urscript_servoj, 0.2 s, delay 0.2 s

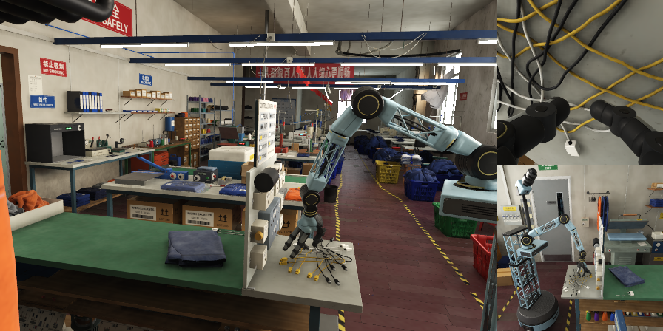R joints -28 60 -14 101 -14 25 -24, 696 102 73, 4 -31 -95, 55 80 -24, 20, tips 0 -23 176, 30 124 158, 0 21 178, -30 125 157. Torso joints 710. Base. Camera 139 1655 702, 50 -85 -15, -86 -51 3
servoj([-0.4824, 1.0455, -0.2465, 1.7575, -0.2422, 0.4323, -0.4167])
rq_move(221)
set_thumb([0.000, -0.023, 0.176])
set_index([0.030, 0.124, 0.158])
set_middle([0.000, 0.021, 0.178])
set_ring([-0.030, 0.125, 0.157])
set_torso([0.710])
set_base([0.000, 0.000, 0.0000])

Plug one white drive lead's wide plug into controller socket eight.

servoj([-0.3921, 1.0065, -0.1423, 1.8260, -0.5189, 0.1866, -0.7784])
set_index([0.030, 0.125, 0.157])
set_middle([0.000, 0.020, 0.178])
